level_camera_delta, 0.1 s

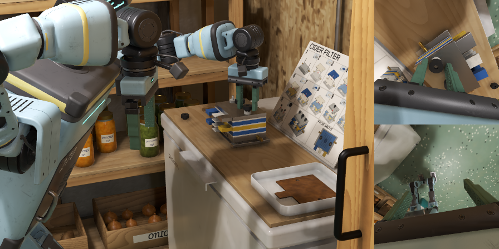R -100 446 1144, 0 100 0, -17 0 -99, 110. L 164 617 1777, -1 100 0, -87 -1 49, 37. Base. Camera 748, -1 35 94, 100 3 0

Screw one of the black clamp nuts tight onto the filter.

R500500500 L500500500500445500500 B500500500
